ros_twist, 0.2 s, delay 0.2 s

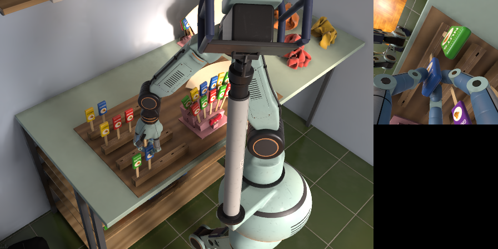R 278 248 156, 0 5 -100, 100 1 0, 15, tips 0 -21 147, 11 7 147, -12 7 147. Base. Camera -436 800 1242, 48 -50 -73, -67 -74 6

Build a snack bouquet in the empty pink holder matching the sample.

twist: {linear: {x: 0.006, y: -0.006, z: 0.090}, angular: {x: 0.00, y: 0.00, z: 0.00}}
gripper: {position: 0.000}
thumb: {thumb_x: 0.000, thumb_y: 0.000, thumb_z: 0.000}
index: {index_x: -0.015, index_y: -0.007, index_z: 0.002}
middle: {middle_x: 0.015, middle_y: -0.007, middle_z: 0.001}
cmd_vel: {linear: {x: 0.000, y: 0.000}, angular: {z: 0.00}}
